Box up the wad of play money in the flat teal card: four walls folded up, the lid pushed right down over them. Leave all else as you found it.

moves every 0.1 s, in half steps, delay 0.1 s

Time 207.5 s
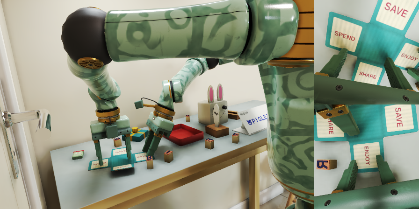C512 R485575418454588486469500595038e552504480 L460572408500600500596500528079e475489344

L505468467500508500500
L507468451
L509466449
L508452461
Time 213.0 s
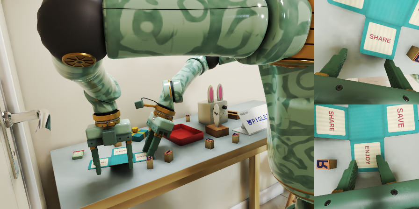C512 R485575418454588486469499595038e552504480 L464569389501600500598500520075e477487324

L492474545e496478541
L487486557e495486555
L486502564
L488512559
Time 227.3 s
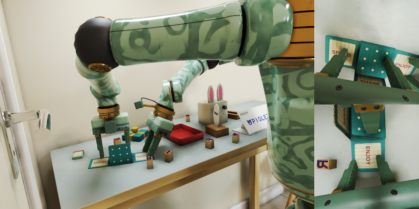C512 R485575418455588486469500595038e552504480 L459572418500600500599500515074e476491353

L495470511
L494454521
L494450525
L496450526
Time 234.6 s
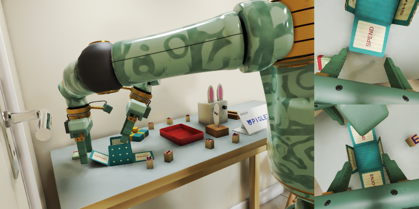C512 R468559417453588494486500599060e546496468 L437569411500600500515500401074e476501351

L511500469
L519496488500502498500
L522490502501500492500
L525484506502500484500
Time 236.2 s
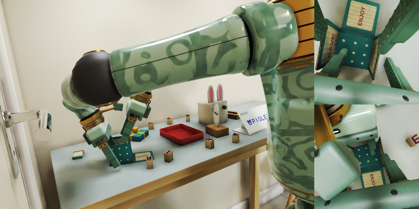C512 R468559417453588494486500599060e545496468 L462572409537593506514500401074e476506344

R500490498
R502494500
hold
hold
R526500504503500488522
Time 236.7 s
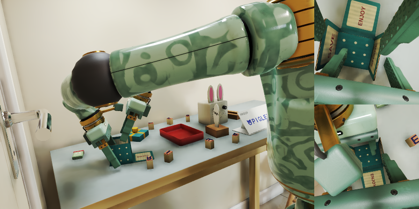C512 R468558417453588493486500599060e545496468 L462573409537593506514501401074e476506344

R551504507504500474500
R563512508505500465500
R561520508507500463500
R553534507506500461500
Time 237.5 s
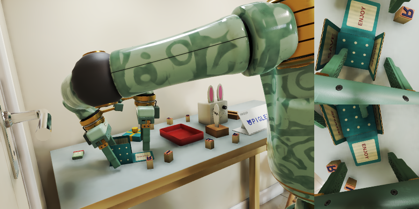C512 R485568419493600500486500599082e544498463 L462573409537593506514501401074e476506344

R504512500501500492500
hold
hold
R504510500
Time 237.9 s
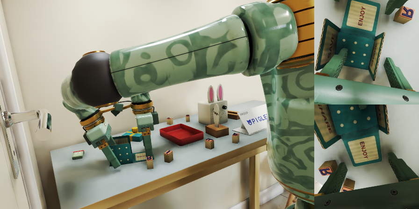C512 R486573419502600501486500599082e543501459 L462573409537593506514501401074e476506344

R508520499500500502500
R508522499
R504518500e500504500
R500510500
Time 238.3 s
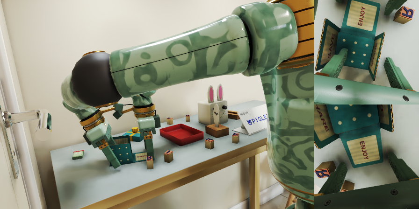C512 R487576419501600501486499599082e543503460 L462573409537593506514501401074e476506344

R500504500
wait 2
R500506500500500500500
hold
R500506500498500500500
hold
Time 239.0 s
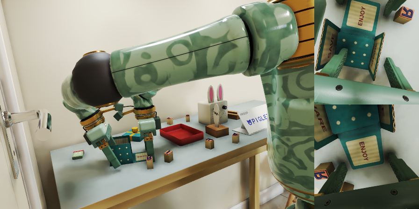C512 R487577419501600500486500599082e543503460 L462573409537593506514501401074e476506344

hold
R500508500500500498480
hold
hold
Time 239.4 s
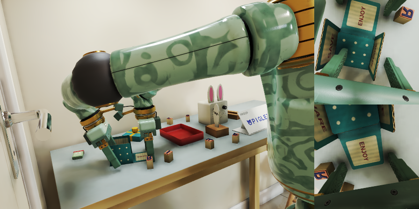C512 R487577419501600500486500599075e543503460 L462573409537593506514501401074e476506344

hold
R500506500
R500502500498500502496
R502498500 L500504500
R500492500
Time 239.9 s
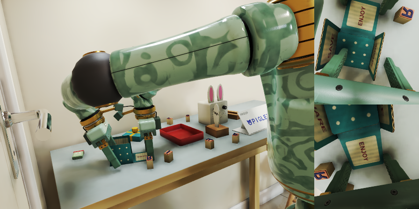C512 R487577419500600500486500599065e543503460 L462573409537593506514501401074e476506344

R500486498500500500500 L500504498498500500500
R498480498
R496476498
R492474497
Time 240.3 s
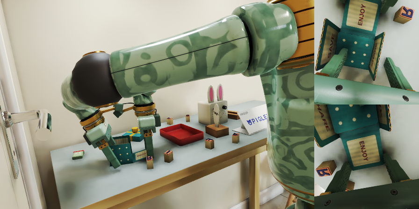C512 R487574419500600500486500599065e543501461 L462573409537593506514501401074e476506344

R488474497
R484476498
R480478496
R478480496
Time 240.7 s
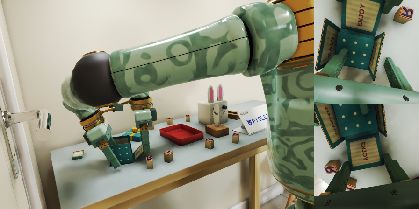C512 R484569419500600500486500599065e543499459 L462573409537593506514501401074e476506344

R476484496
hold
R494498499
hold
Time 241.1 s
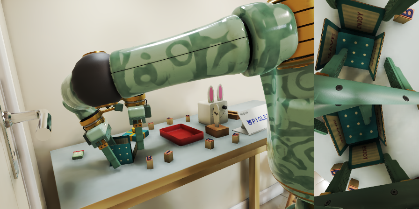C512 R480566418500600500486500599065e542498454 L462573409537593506514501401074e476506344

hold
R500500500500500500510
hold
R504502500
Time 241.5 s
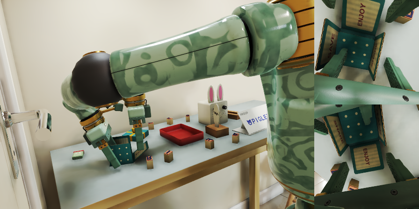C512 R480566418500600500486500599075e542498454 L462573409537593506514501401074e476506344

R520508502
R539514508500500502500 L500500498
R556510515 L494490499498500502500
R558500519 L486476497498500504500
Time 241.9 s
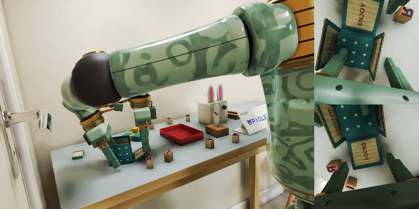C512 R485568419499600500486500599075e543498459 L462573409537593506514501401074e476506344

R535496531 L472466497
R510502541 L459466494
R497516530 L451468493
R495524513 L449464493
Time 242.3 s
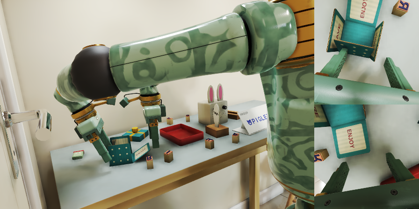C512 R491569426499600500486500599075e546496470 L456566408535593506514501401074e476503345

R498518500 L461450496
L476442496
L488456497
hold
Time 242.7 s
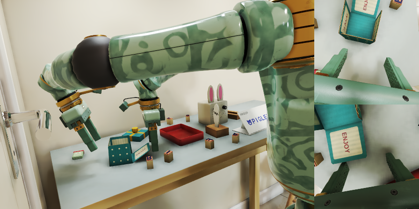C512 R491572426499600500486500599075e546499470 L448556407535593506514501401074e476499349

L500498500498500500500
hold
hold
hold
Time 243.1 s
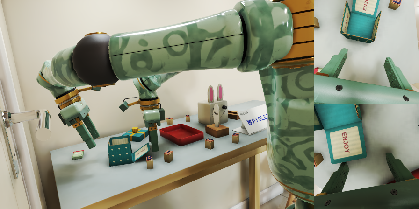C512 R491572426500600500486500599075e546499470 L448555407535593505514500401074e476498350

L502500500
L504500500
hold
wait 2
L535498527503502486487
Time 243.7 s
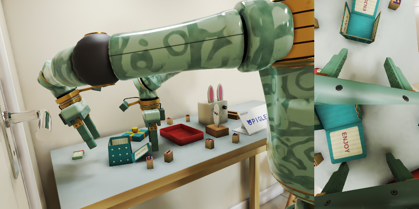C512 R491572426499600500486500599075e546499470 L448555407535593505514500401074e476498349

L567496550504504476500
L567502546502504482500
L545508526501502492500
L523514510
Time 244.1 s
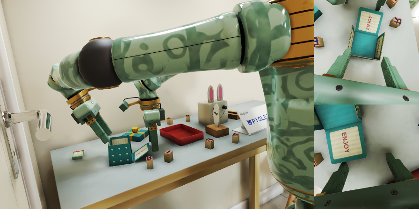C512 R491572427499600500486500599075e546499470 L458555414545589505512500401061e477500354

L508514503
hold
hold
L502502498
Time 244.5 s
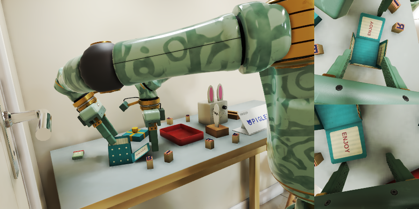C512 R491572426499600500486500599075e546499470 L461558416547588506512500401061e477501354

hold
hold
R500498498500502500500
R496496496
R485488495499502508500 L502504500
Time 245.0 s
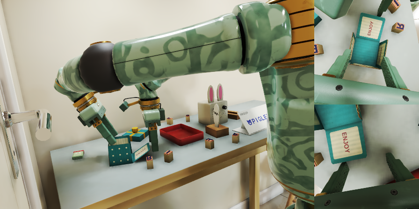C512 R491572426500600500487500599075e546499470 L461558416547588506512500401061e477501354

R475480494498502516500
R465474495498500522500e503480508
R455474494496500526500
R445488491496500526500
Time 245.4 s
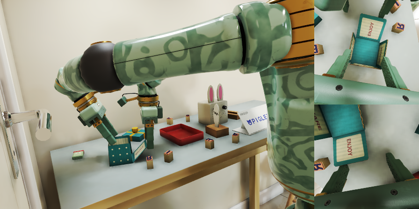C512 R486568425490599499488500599075e546497470 L461558416546588506512500401061e477501354

R437502492497500526500
R441512492496500524500
R449516493498500522500
R459522494498502516500
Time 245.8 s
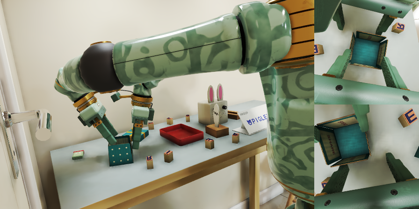C512 R474568424472596496487500599075e545499468 L461558416547588506512501401061e477501354

R469528495
R480526498500500502500 L500504498
R490520499
R496510500
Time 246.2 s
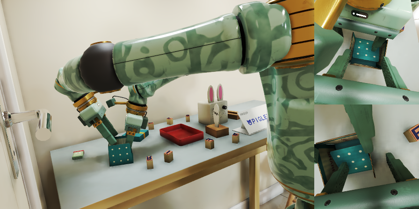C512 R467573423466594496488500599075e545504464 L461558416547588506512501401061e477501354

hold
hold
L494488497
L488468497
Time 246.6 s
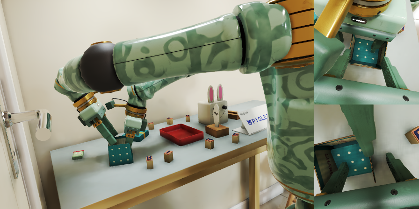C512 R466574423466594496488500599075e544505463 L461558416547588506512500401061e477501354

L490434499
L496412498498500504500
L498412498497500514500
L496426498496500524500
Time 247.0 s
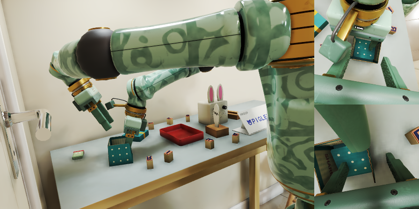C512 R466574423466594496488500599075e544505463 L459544415545589505512500401061e476495354

L492436499497500532500
L492440499495500537500
L492442499496500539500
L492442499495500537500
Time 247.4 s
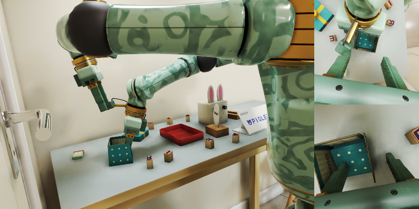C512 R466574423466594496488500599075e544505463 L457531415522597503512500401061e476485349

L492448499495500533500
L494460499496500526500
L496478498
hold
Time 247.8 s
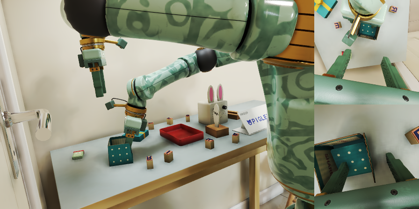C512 R466574423466594496488500599075e544505463 L456521415500600500512500401061e477477347

L500498500500502500500
hold
hold
hold
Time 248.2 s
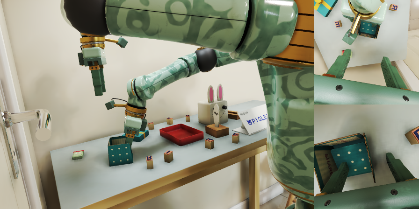C512 R466574423466594496488500599075e544505463 L455521415500600500512500401061e477477347

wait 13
R502498500
R506486499501498492500
R512474499503498486500
R524466502
R539468506
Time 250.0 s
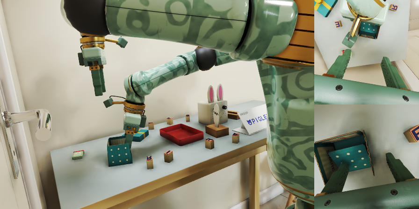C512 R468571423472596496487500599075e544503462 L455521415500600500512500401061e477477347

R551468509
R553466507
R543450506500500498500
R533436507e513448527
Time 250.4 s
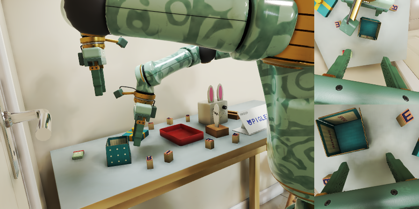C512 R478564424471596497487500599075e547497471 L455521415500600500512500401061e477477347

R542434516
R561438530
R576440539501500494500
R580438543501500488500
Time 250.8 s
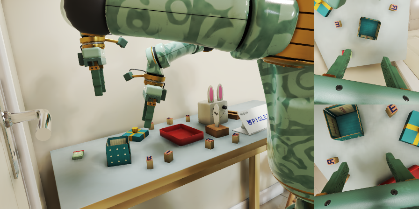C512 R488551429472596496487500599075e551486480 L455521415500600500512500401061e477476347

R584438542502500484500
R587438544502500482500
R587436544502500480500
R584436542502500480500
